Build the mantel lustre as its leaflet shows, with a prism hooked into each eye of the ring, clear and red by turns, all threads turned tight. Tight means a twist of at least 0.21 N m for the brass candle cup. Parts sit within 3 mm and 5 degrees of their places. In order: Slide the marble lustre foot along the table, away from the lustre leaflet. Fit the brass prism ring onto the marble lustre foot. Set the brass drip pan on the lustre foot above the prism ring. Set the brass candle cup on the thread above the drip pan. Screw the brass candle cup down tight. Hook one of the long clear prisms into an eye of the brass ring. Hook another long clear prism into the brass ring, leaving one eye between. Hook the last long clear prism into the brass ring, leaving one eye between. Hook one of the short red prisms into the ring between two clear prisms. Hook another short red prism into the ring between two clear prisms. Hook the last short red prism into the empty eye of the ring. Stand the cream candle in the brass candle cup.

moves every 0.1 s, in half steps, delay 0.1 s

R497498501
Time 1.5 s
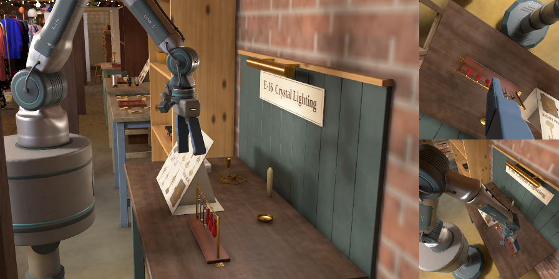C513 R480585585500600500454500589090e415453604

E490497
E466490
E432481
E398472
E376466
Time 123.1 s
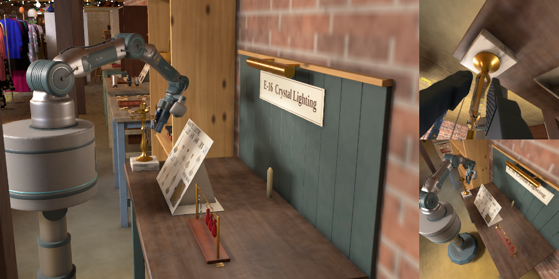C513 R439620811464588470560497420026e414519761

R563442464499514467500
R540432416488520465500
R526434382483524459500
R523444369484524457500
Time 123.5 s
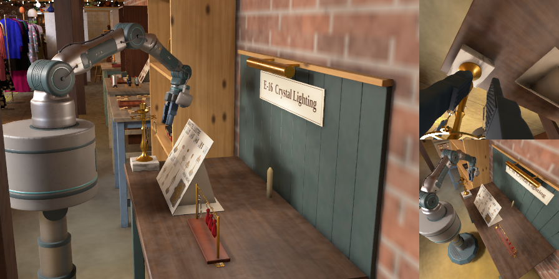C513 R451609802481594471548483414026e412498753

R518462363485522456500
R516480360487522456494
R511494360492520460500
R509502359496518462500
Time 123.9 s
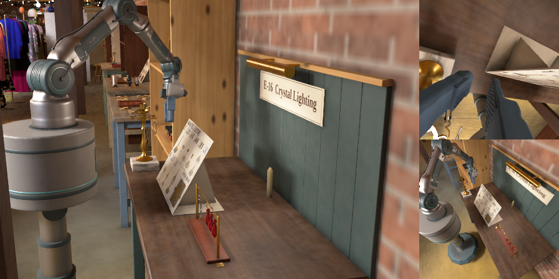C513 R455604778502593464528465411023e408482744

R506510359502518466500
R503516362509520469500
R500520362517526475500
R499524365523530479500
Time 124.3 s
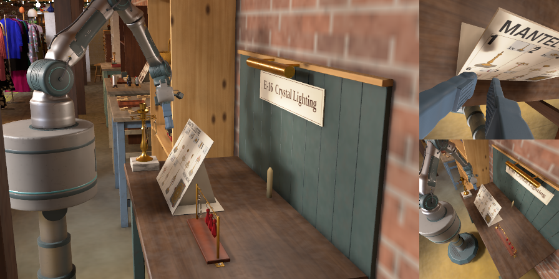C513 R457606751520592465506463407020e405470732

R495526369529538484500
R494526378532544491500
R493524392532552496500
R494520408530556497500
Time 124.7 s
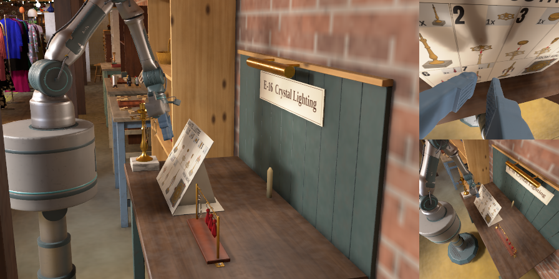C513 R457611724523595478478483404020e410464717

R494518423529560498500
R494518429528560499500
R496516433528560500500
R498516437527560500500
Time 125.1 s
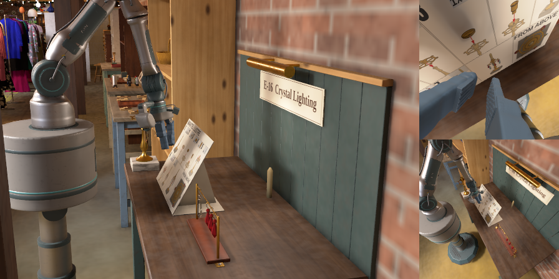C513 R456616707518598491441503419020e416463703

R499516438525560501500
R498516438526560501500
R499516437526560501500
R501516435527560501500
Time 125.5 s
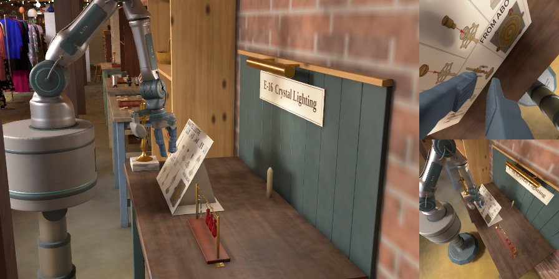C513 R457619694516599503413516453020e421464689

R503518432528558500500
R505518429529558500500
R509518424531558499500
R509520416534556498500
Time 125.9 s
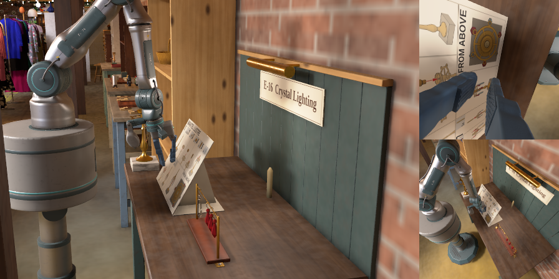C513 R458624680520597516402521497020e425468672

R514524409538554496500
R518526402540552496500
R523528395540550494500
R531530389542548493500
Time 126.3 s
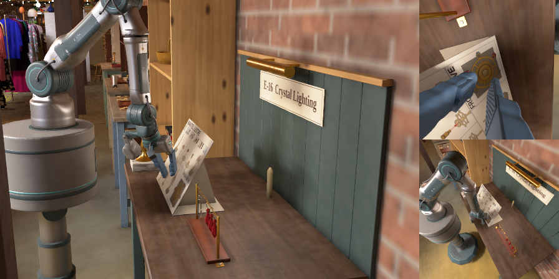C513 R461629662530590531410517540020e427477648

R539532386540540492500
R545534384538532489500
R550532395529524489500
R549530409522516489500
